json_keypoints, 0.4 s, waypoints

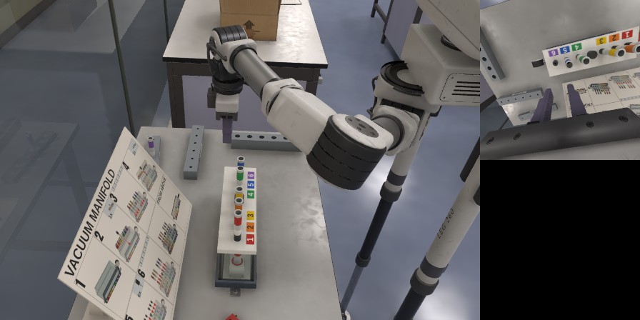R 615 -29 269, 0 0 -100, 0 100 0, 28. Base. Camera 582 741 827, 0 -77 -64, -100 -3 3
{"arm": {"points": [615.7, -28.4, 388.5, 615.5, -53.1, 268.6, 615.5, -4.9, 268.4]}, "base": [0.0, 0.0, 0.000]}

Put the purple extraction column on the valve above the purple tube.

{"arm": {"points": [733.3, -130.2, 328.3, 733.3, -155.0, 208.5, 733.3, -106.8, 208.2]}, "base": [0.0, -0.1, 0.000]}
